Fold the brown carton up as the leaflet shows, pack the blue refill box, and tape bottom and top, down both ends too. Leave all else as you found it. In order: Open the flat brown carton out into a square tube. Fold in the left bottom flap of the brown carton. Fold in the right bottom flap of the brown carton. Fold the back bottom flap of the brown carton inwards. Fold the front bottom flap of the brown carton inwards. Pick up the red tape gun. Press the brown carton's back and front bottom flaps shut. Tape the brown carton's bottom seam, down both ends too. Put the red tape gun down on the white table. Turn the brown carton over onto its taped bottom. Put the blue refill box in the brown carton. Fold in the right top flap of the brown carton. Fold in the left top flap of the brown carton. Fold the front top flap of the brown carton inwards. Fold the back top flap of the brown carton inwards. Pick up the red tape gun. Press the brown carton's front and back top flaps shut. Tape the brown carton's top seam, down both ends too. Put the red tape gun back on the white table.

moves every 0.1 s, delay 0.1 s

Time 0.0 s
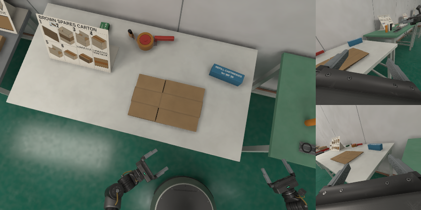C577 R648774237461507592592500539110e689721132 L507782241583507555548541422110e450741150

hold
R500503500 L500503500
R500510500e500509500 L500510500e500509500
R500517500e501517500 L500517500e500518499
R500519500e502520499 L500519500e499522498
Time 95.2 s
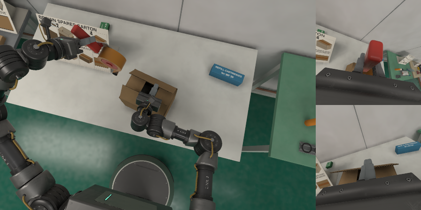C577 R502743327531536588594502466000e562728256 L438680357560554559580453462022e356671281

R519500460500500500500 L502515499
R513497463499505498500 L500513500
R506497476499505498500 L498508500
R502499490499503499500 L499503499
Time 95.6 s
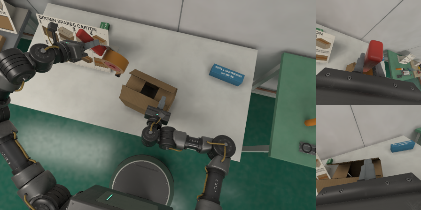C577 R509742312531536588594502466000e569728254 L439686357560554559580453462022e355675282

hold
hold
hold
L500498499
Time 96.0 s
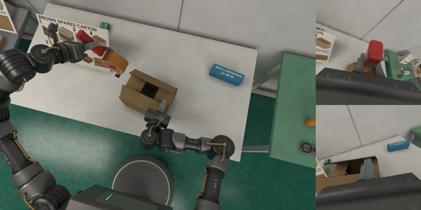C577 R510742311533536587593501464000e568728254 L440686357560554559580453462022e355675282

hold
R498500500 L499499499
hold
hold
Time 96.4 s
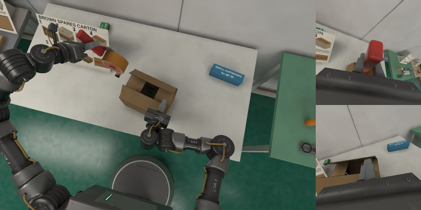C577 R509742312533536587593501464000e568728254 L439686357560554559580453462022e354675282

hold
R494502515500501500500 L505499497
R488505532 L511499495500500500500
R485507540500502500500 L514499495
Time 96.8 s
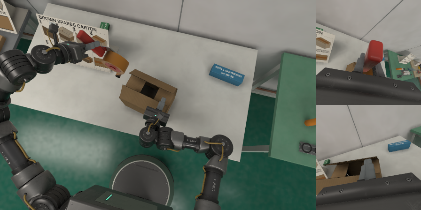C577 R506744320534536587593501463000e564728255 L442686356560555559580454462022e355675282

R485508540 L513499496500500500500
R484507540500501499500 L514499495500501500500
R485507537500501499500 L516498493501501501500
R491514523 L524498490501500502500
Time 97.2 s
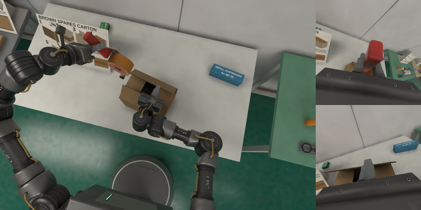C577 R500747334537536586592500461000e553728259 L447687354559555559580455461022e359673284

R496523508 L534499486501500502500
R501527500 L541499484501501502500
R502527499 L544498483501501503500
R501527500 L545500483501500503500e537483511
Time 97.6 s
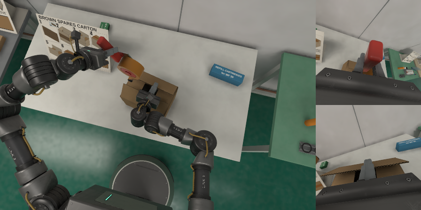C577 R499756336537536586592500461000e550729259 L462687349557556560582460460022e370670289

R500527500500500500500 L547501481502500504500
R499526499 L549503480502500504500
R500520500 L550503480502501505500
R500515500 L551503478502501505500e551477502
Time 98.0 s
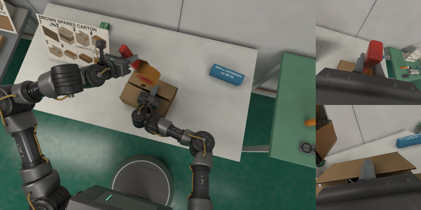C577 R499765336537536586592500461000e549731258 L482688341553558562585467458022e388663293

R500513499 L550503477503500505500e551472496
R499510499 L547506474503500504500e551474493
R499508499 L544509472502500505500e551476490
L543511470502500505500e553476486
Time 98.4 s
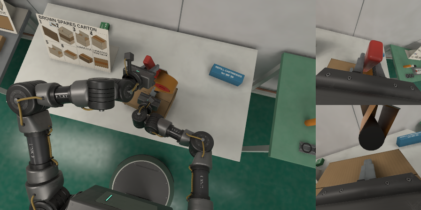C577 R499767336537536586592500460000e549731258 L502691331548560564587476457022e409652291

L543511470502500505500e554474480
L543512468502501505500e556478477
L541512470502501505500e555480473
L537517473502500505500e551490476
